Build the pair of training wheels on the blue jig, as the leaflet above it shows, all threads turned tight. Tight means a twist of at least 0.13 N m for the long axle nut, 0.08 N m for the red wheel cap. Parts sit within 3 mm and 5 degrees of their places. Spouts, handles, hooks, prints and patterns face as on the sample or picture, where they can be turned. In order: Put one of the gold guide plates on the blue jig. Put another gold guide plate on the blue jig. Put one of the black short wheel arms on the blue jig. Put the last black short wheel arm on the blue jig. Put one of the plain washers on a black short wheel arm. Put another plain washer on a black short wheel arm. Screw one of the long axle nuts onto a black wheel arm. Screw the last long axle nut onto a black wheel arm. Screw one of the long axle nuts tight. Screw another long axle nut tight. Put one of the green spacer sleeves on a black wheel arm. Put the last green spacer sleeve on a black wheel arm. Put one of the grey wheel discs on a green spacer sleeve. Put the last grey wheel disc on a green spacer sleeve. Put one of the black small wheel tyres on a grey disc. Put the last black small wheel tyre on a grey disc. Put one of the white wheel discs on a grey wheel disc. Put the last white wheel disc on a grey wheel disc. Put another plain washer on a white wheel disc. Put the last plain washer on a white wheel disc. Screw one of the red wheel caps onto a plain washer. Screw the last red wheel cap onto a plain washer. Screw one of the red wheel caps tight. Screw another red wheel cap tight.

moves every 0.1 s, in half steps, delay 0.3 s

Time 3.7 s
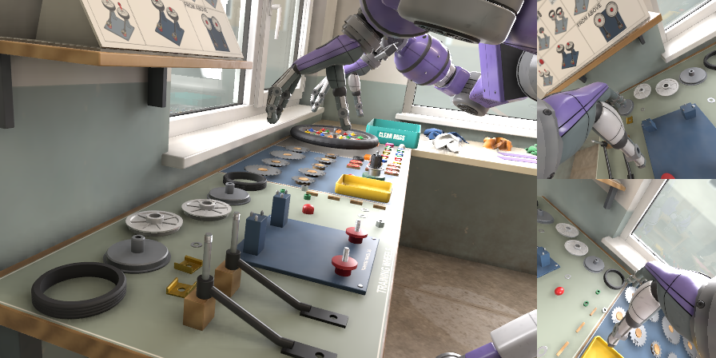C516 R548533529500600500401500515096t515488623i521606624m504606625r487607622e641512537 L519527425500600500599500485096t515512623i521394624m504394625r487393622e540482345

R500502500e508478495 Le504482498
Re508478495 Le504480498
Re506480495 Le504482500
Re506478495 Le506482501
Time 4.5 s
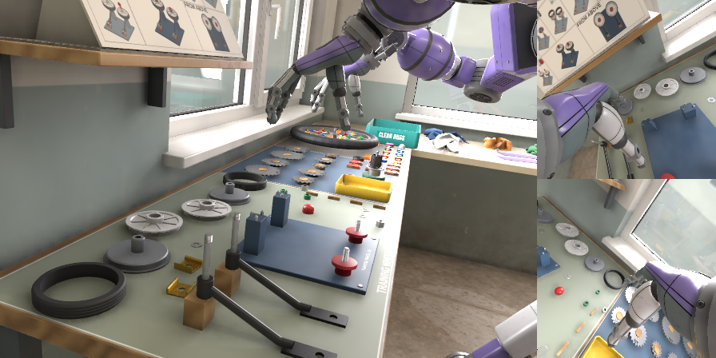C516 R548533529500600500401500515096t515488623i521606624m504606625r487607622e644504535 L519527425500600500599500485096t515512623i521394624m504394625r487393622e541476345

Re507472493 L500500500e512476501
Re505472492 L500498500e512474503
R500500500e504480496 Le510480503
Re502486498 L500500500
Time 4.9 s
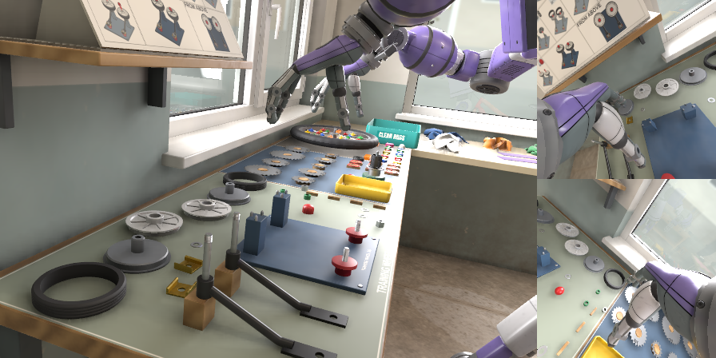C516 R548533529500600500401500515096t515488623i521606624m504606625r487607622e646497533 L519527425500600500599500485096t515512623i521394624m504394625r487393622e544469345

R500498500 L500498500
Re500496498 L500494500e502492500
hold
hold
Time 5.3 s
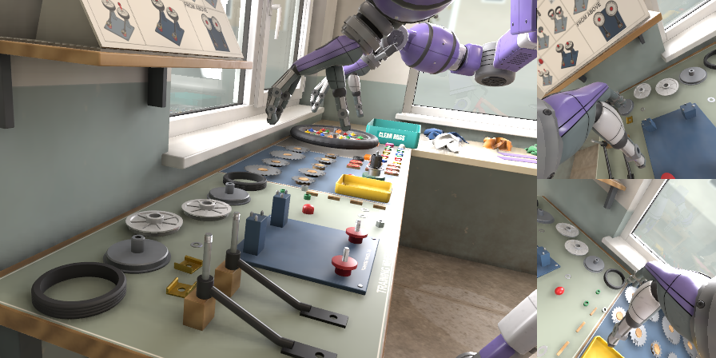C516 R548533529500600500401500515096t515488623i521606624m504606625r487607622e646494533 L519527425500600500599500485096t515512623i521394624m504394625r487393622e545466346

hold
hold
hold
hold
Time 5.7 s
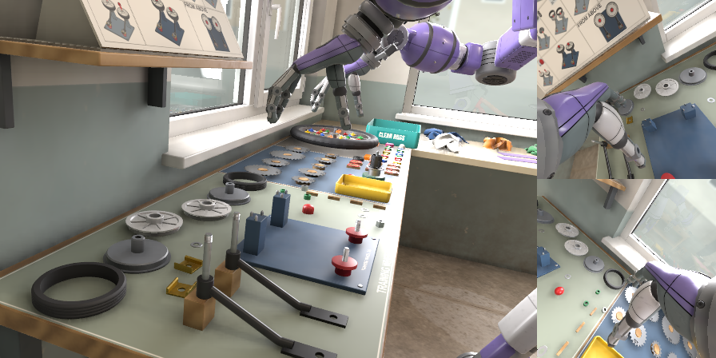C516 R548533529500600500401500515096t515488623i521606624m504606625r487607622e646493532 L519527425500600500599500485096t515512623i521394624m504394625r487393622e545465346

L502500500500502498500
L506504503500504496500e502512496
L514506505501508492500e503524492
L521510508503514490500e505534488
L528512506503518486500e510544483
L530512505505522484500e514554477
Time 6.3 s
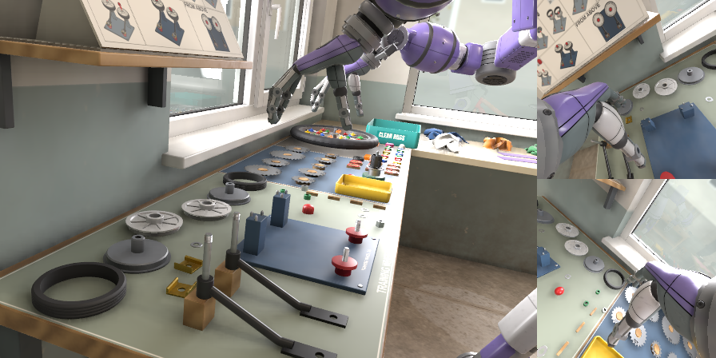C516 R548533529500600500401500515096t515488623i521606624m504606625r487607622e646493532 L520527425502600500599498483096t515512623i521394624m504394625r487393622e545466345

L530512501505526484500e518562473
L528512496507528485500e525568470
L527510490509530485500e533570467
L522512480511530487500e539570461
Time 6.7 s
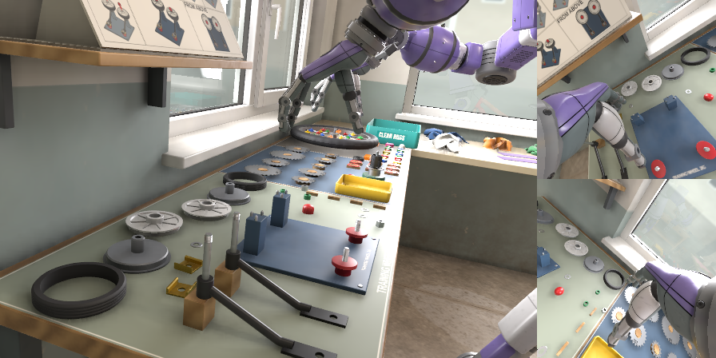C516 R548532529500600500401500515096t515488623i521606624m504606625r487607622e646493532 L526529426511599502595490471096t515512623i521394624m504394625r487393622e547476342

L519514469513532491500e548572458
L512514459512530495500e554568456
L506516448512528499500e562562455
L503518438512528503500e568556454
